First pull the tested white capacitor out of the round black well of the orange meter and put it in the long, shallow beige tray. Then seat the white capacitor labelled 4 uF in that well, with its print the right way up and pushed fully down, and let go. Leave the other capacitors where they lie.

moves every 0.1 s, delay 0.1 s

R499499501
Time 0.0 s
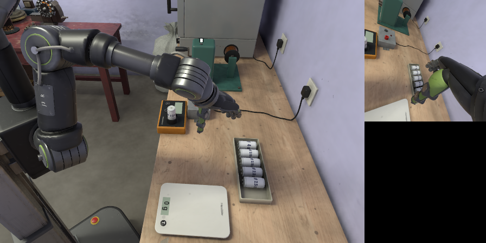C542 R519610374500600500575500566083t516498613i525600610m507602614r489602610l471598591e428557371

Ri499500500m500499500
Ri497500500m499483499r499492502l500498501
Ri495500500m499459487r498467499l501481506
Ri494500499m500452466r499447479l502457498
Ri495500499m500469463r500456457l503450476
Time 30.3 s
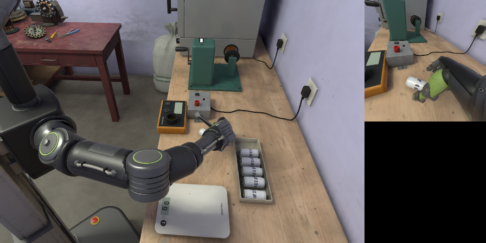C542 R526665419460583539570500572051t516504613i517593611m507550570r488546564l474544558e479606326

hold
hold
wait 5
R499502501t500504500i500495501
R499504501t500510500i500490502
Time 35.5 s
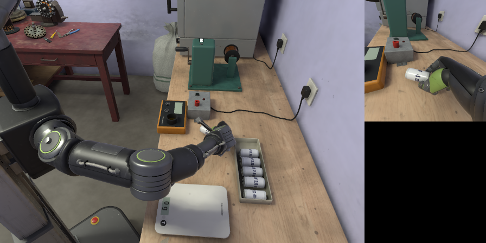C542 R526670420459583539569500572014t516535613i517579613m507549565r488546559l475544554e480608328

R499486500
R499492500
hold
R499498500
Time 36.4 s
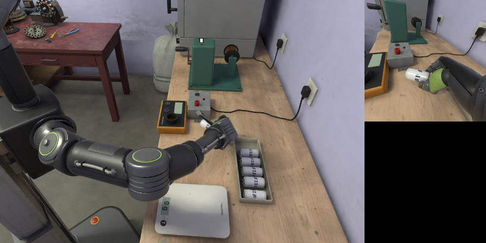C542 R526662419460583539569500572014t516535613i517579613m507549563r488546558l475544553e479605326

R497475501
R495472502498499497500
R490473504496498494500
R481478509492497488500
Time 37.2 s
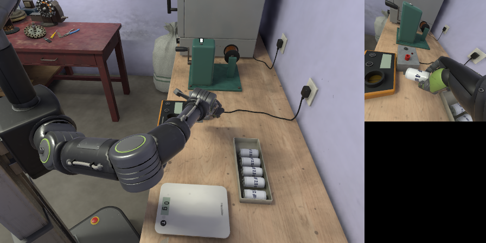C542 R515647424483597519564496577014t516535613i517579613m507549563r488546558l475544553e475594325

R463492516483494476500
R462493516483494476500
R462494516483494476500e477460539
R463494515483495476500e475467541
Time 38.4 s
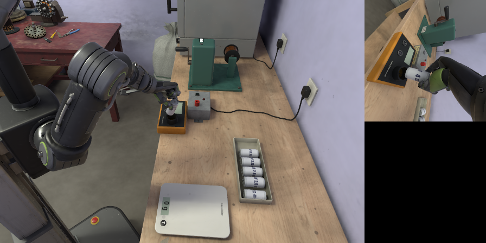C542 R487645435548584476547498588014t517535613i517579613m507549563r488546558l475544553e455563357

hold
hold
R499503500499500497500
R499507501499500495500
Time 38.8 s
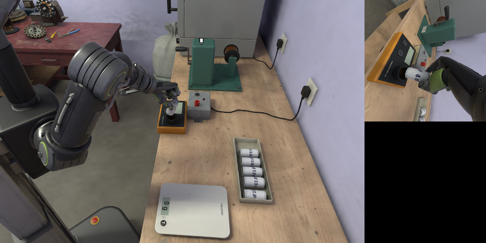C542 R487645435549584476547498588014t517535613i517579613m507549563r488546558l475544553e455563357

R499509501499500495500
R500509500499501497500
R501508499499501497500
R500507500498500497500
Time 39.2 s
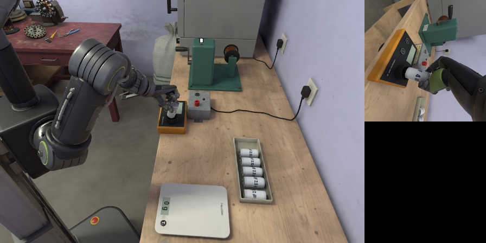C542 R487649435553581475547496588014t517535613i517579613m507549563r488546558l475544553e454563361

R497506501496500494500
R495505503495500490500
R492505504493500487500
R491505505493500486500e487504529
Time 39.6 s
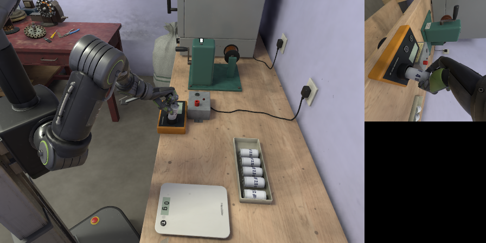C542 R487651435561573470547496588014t517535613i517579613m507549563r488546558l475544553e452563368

R492505504494500489500
R494506503496500493500
R497506501498500496500
R498506500
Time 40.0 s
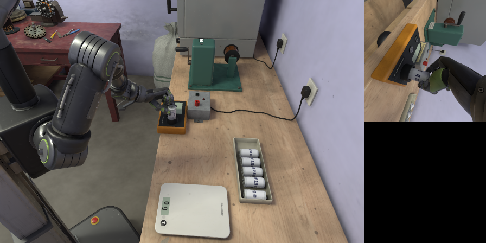C542 R485653437571562465547497588014t517535613i517579613m507549563r488546558l475544553e447565378

R500503499
hold
R500501500
hold
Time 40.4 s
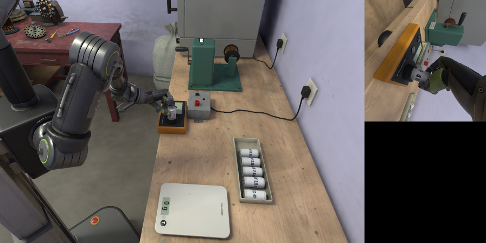C542 R485654436571561465546496588013t516535613i517579613m507549563r488546558l475544553e447565379

hold
Rt501503499i500498500
R499500500t501500500i500499500
R499499500t500499500i500501500
R499498500t500498500i500501500
R499496500t500498500i500502500
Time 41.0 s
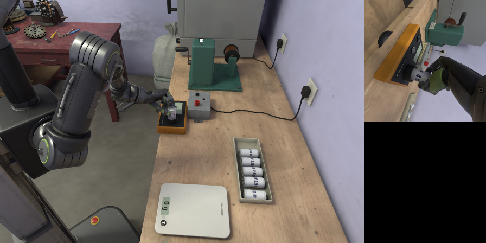C542 R484654436571561465546496588015t516533613i517581613m507549563r488546558l475544553e447565379

R499494501t500497500i500503500
R498487501t500487500i500509499m500500502r500500502l500500501
R496480502t500483500i500509498m500500505r500500503
R495473502i500506499r500500503l499501503
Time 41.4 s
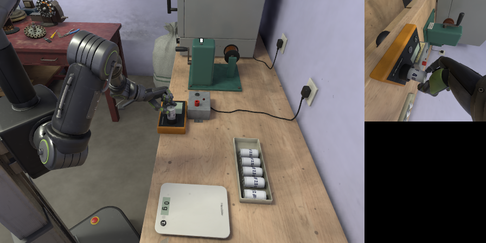C542 R484651437571561465546496589026t516526613i517587612m507549564r488546559l475544553e446564378

R495468502t501491500i500501500m500501505r500501503l499500503
R495462503r500500503l500500503e502492477
R494460503t500498500i499498500l500500502e512497475
R494459503i500497500e518501477
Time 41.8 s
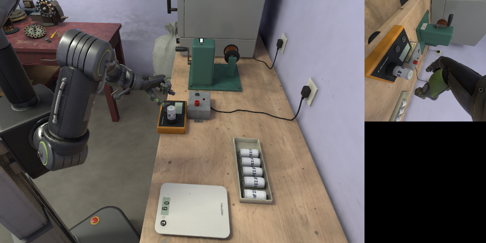C542 R482637438571561465546496589039t516514613i517589612m507550570r488546562l474544557e445560370

R495463502r500500501l500500501e514501481
R496472502i500499500e508501488
R497481502e505501493
R498490501e506502497
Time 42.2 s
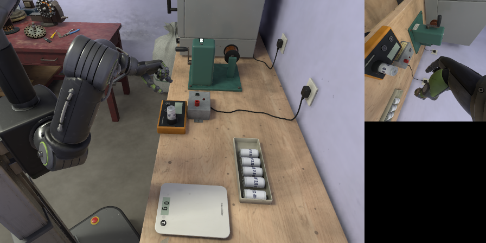C542 R480624438571561465546496589038t516514613i517586612m507550570r488546564l474544558e450561362

R499496501e507503499
R500499501
hold
hold
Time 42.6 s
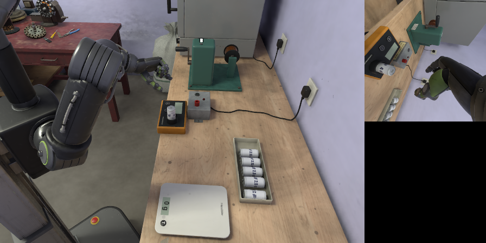C542 R480622439571561465546496589038t516514613i517586612m507550570r488546564l474544558e453562362

hold
hold
hold
hold
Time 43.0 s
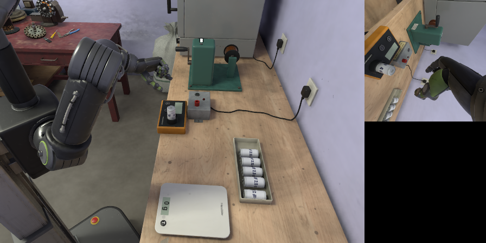C542 R480622439571561465546496588038t516514613i517586612m507550570r488546564l474544558e453562362

hold
hold
hold
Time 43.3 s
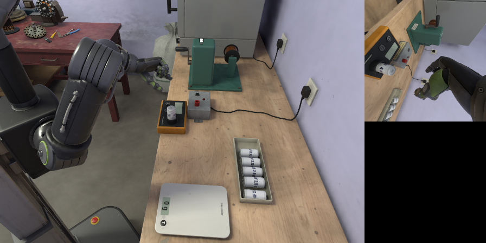C542 R480622439571561465546496588038t516514613i517586612m507550570r488546564l474544558e453562362

hold
hold
hold
hold
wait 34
done
